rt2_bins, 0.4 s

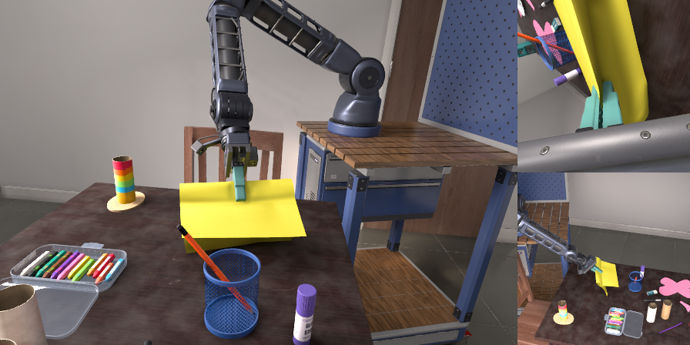R 667 489 104, 1 76 -65, -2 -65 -76, 2. Camera 760 1106 390, -19 -92 -35, -98 19 4

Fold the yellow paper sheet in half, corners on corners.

0 128 103 97 97 127 128 245
